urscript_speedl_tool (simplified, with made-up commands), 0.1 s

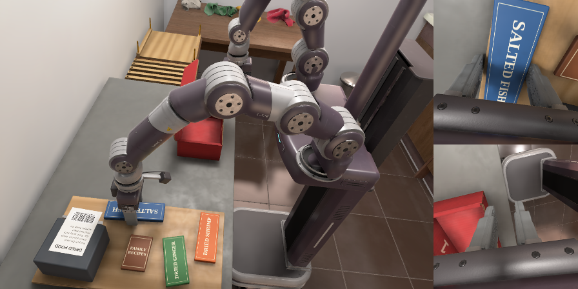R 143 616 897, 13 99 0, 99 -13 -6, 28. L -147 733 448, 1 100 0, 1 0 -100, 65. Base. Camera 1636, 8 71 70, 99 -11 0

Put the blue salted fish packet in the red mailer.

right: speedl(in_tool([0.000, 0.000, 0.000, 0.00, 0.00, 0.00]), a=5)
right: rq_move(179)
left: speedl(in_tool([0.004, 0.005, 0.006, 0.00, 0.00, 0.00]), a=5)
left: rq_move(87)
set_base([0.000, 0.000, 0.00])
